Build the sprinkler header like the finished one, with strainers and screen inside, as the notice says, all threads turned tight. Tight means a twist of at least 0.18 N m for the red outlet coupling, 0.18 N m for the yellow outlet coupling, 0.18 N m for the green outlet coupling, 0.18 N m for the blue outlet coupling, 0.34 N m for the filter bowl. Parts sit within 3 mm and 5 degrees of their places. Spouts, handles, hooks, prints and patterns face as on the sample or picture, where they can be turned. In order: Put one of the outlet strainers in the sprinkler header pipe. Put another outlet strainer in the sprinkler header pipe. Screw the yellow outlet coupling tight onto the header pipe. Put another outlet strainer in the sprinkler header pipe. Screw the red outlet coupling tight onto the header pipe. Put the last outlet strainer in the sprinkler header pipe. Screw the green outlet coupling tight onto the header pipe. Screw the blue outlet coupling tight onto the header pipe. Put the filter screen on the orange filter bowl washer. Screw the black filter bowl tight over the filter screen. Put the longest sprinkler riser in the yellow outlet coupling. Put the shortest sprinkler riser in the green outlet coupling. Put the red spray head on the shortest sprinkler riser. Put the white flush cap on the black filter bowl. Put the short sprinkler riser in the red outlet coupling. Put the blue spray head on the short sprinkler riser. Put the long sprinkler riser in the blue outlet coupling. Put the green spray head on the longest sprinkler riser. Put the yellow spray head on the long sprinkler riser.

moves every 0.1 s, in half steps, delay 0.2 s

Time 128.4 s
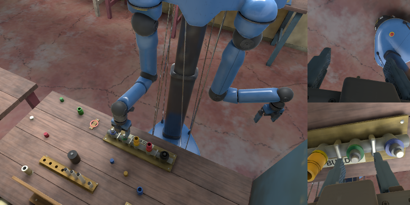C552 R462761396500600499407500538051e501717465 L669754414500600500400500492094e595718435

R410498561501464501500
R409502559501464501500
R409506559501462501500
R409508559501462501500
R409510559501464501500
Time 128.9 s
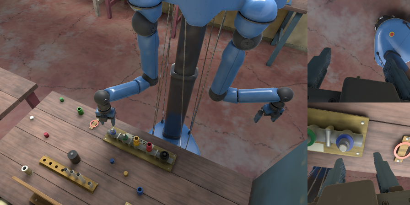C552 R441760410501600499400501509051e502717460 L669754414500600500400500492094e595718435

R409512559501464501500
R409516559501464501500
R412518559501464501500
R412520559501464501500
R410522558501464501500
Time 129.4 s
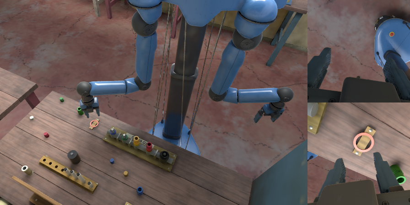C552 R416764426501600499404501474051e492718453 L669754414500600500400500492094e595718435

R412524557501464501500
R423522551500470503500
R441516538500476503500
R464510523501484501500
R485504510
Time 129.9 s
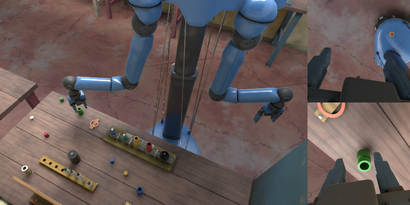C552 R394770441501600499416500445051e474716451 L669754414500600500400500492094e595718435

hold
hold
hold
hold
hold
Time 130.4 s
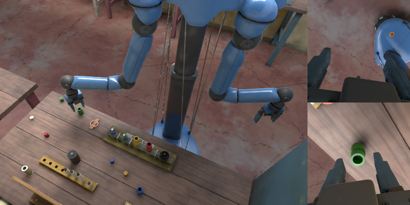C552 R391770443500600500419500441051e470714451 L669754414500600500400500492094e595718435

R500500497
R500500497
hold
hold
R500518506
R500536511
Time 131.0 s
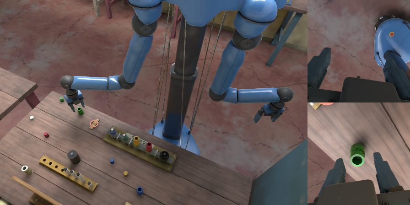C552 R390771443500600500419500441051e470714451 L669754414500600500400500492094e595718435

R500546508
R500548503
R500538500
R500524500
R500512500
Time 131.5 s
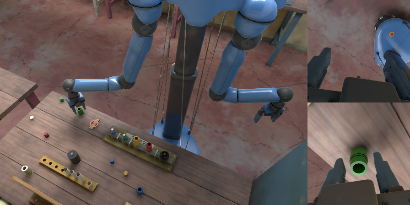C552 R390780445501600500419500441051e469714452 L669754414500600500400500492094e595718435

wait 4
R500500500500500500460
R500500500500500500460
R501500501500500500460
hold
hold
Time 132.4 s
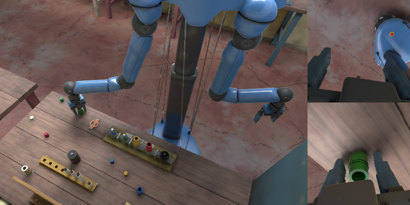C552 R390784445500600500419500441051e469714452 L669754414500600500400500492094e595718435

R500498500500500500460
hold
hold
R500492500
R500476500
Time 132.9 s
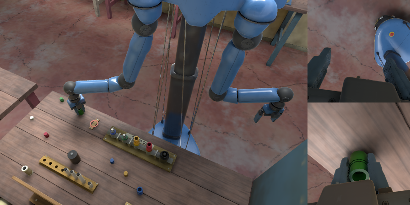C552 R391783445500600500419500441032e469714452 L669754414500600500400500492094e595718435

R506462494500498500500
R515456490500494500500
R522462485500492500500
R524476484500492500500
R515490490500494500500
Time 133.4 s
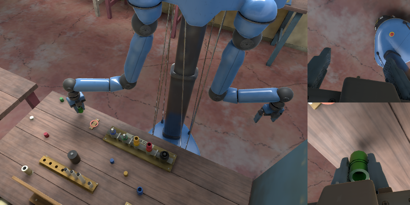C552 R393775443500600500421500439032e472715451 L669754414500600500400500492094e595718435

R507498496
hold
hold
hold
R518490487500492500500
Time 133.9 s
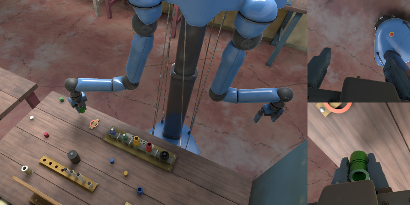C552 R396773441500600500423500436032e475716451 L669754414500600500400500492094e595718435

R542482471500482500500
R562476459500476500500
R573470451500472500500
R578468448500470500500
R580468446499470499500
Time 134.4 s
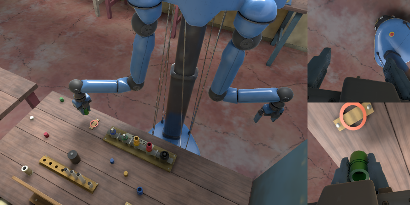C552 R406769434500600500433500426032e482717451 L669754414500600500400500492094e595718435

R578470448499470499500
R577470446499470499500
R578470445499468499500
R580470446500468497500
R580474446500468497500
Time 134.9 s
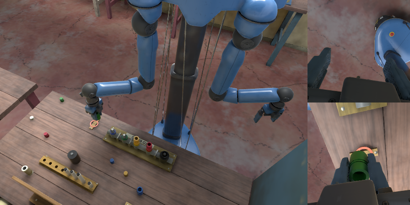C552 R430759418499600500460500408032e498718456 L669754414500600500400500492094e595718435

R581480445499468499500
R581488445499470499500
R581498442499468499500
R580508444499468499500
R576516448499470499500
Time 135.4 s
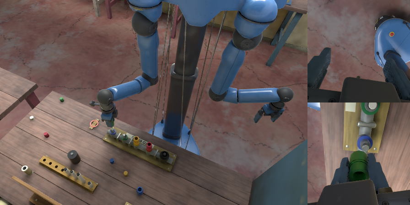C552 R450755404499600500487500401032e502717461 L669754414500600500400500492094e595718435

R560520458499478499500
R542518471500484500500
R521510484
R506502494499498499500
hold
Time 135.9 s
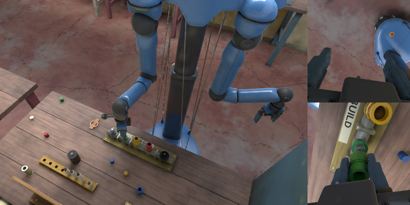C552 R467759393499600500509500400032e500717464 L669754414500600500400500492094e595718435

hold
R499516501
R499530501
R500526500
R500516500
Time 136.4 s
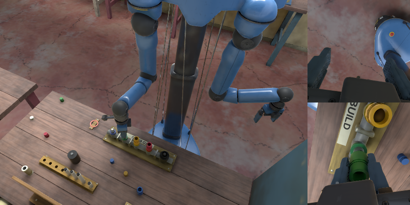C552 R467761393500600500509500400032e500717465 L669754414500600500400500492094e595718435

R500516500
R500518500
hold
R500502500
hold
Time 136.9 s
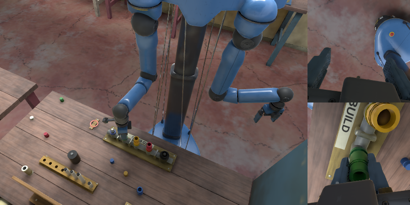C552 R467766393500600500509500400032e500717465 L669754414500600500400500492094e595718435

hold
R500502500500542500500
R500502500500586500500
R500502500500600500500
R500502500500602500500
R500502500500602500500
R500502500500602500500
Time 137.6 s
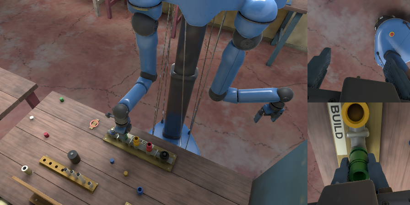C552 R467766393500600500459500409032e500717465 L669754414500600500400500492094e595718435

R500502500500602500500
R500502500500604500500
R500502500500604500500
R500502500500602500500
R500502500499602499500
